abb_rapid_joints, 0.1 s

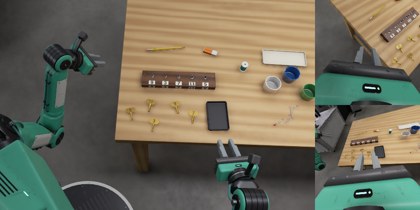R joints 44 37 -25 112 -100 69 -10, 620 -125 273, 40 79 -46, 87 -49 -9, 24. L joints 12 13 28 137 23 -113 172, 481 422 152, 64 4 -76, 6 -100 -1, 25. Torso joints 606. Camera 283 -223 1212, 24 32 -92, 81 -58 1
T_ROB_R: MoveAbsJ [44.3,36.6,-25.5,111.9,-100.3,68.8,-10.2], vmax, fine, tool0;
T_ROB_R: g_MoveTo 24.3;
T_ROB_L: MoveAbsJ [12.3,13.1,27.5,136.5,22.8,-113.3,172.0], vmax, fine, tool0;
T_ROB_L: g_MoveTo 24.7;
Set_torso [606.4];

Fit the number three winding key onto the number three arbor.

T_ROB_R: MoveAbsJ [48.7,34.9,-32.2,112.5,-105.7,75.2,-2.4], vmax, fine, tool0;
